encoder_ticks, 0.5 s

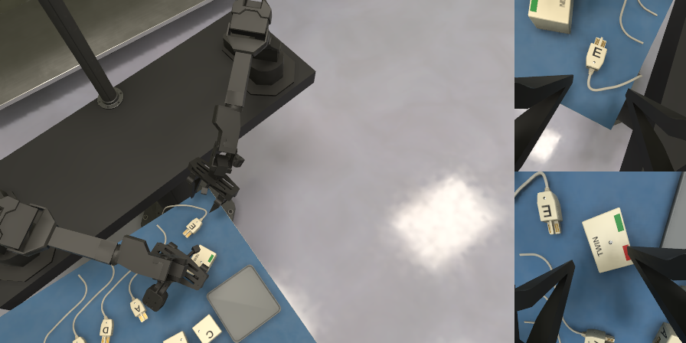R joints 35 33 72 17 74 105, 443 -129 59, -13 25 -96, 96 28 -5, 66. L joints 54 23 94 28 37 137, 330 1 61, 6 -55 -83, -98 -19 6, 66. Camera 744 -120 1127, -33 25 -91, 65 76 -2
2450,2419,2868,2241,2886,3240,66,2662,2307,3113,2366,2468,3608,66

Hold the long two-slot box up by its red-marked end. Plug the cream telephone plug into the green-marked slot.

2392,2424,2884,2320,2868,3137,66,2676,2348,3083,2350,2450,3566,66
